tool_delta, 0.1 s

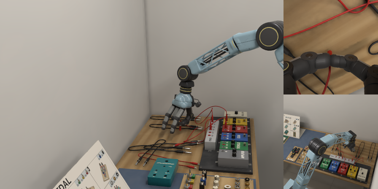R 170 668 1752, -15 99 -4, -75 -14 -64, 0, tips 0 -11 157, 30 94 176, 0 6 158, -30 95 176. Base. Camera 722, -1 27 96, 100 5 0

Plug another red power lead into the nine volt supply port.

R497500506502521501500t500507497i500501500m500491496r500500500 B500500500
